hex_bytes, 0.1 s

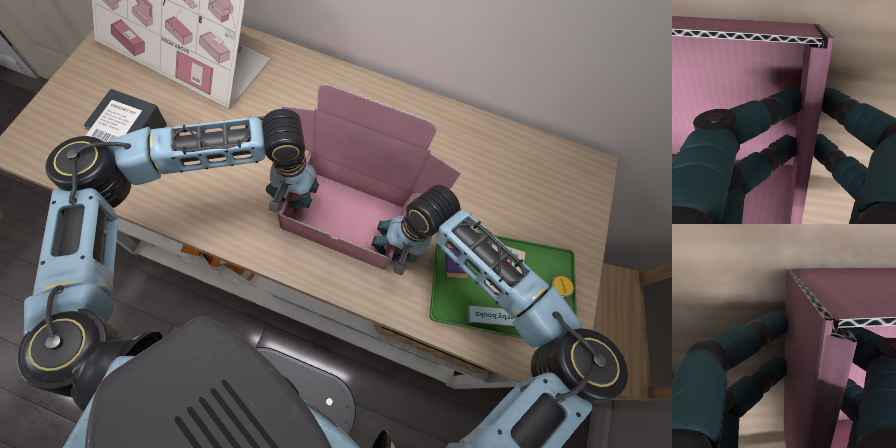R 177 840 291, -9 99 4, -93 -10 36, 9, tips 19 -3 130, 19 22 129, -19 23 129, -19 -4 130. L -35 800 388, 8 100 -2, -94 9 34, 7, tips 18 28 130, 19 5 127, -19 4 127, -19 25 128. Base. Camera 862, 5 92 38, 100 -6 0

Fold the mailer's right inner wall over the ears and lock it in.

7FD8178028177FE810FEB8008467D580078A7C68007897D48008617C1800800800800800800FFF800800800800800800800800800800800800800800800
